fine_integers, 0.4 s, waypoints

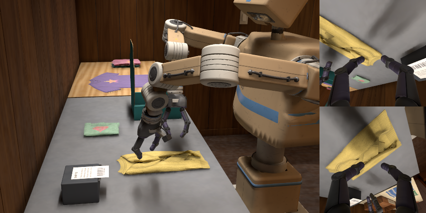R 341 -92 113, 2 28 -96, -77 62 17, 40, tips 0 -29 146, 0 28 146. L 465 55 117, 7 -38 -92, 78 60 -18, 40, tips 0 28 146, 0 -28 147. Base. Camera 564 1119 628, -13 -94 -32, -99 13 0
34071,-9167,11342,-12545,27035,3734,4009,0,-2878,14606,0,2791,14637,46492,5492,11747,12300,25930,-4645,3959,0,2831,14610,0,-2787,14671,0,0,0

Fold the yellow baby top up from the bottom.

40135,-10092,12056,-16760,23866,4245,4010,0,-2877,14604,0,2839,14651,46221,9032,12067,16475,23458,-4354,3960,0,2853,14613,0,-2797,14665,1,12,2
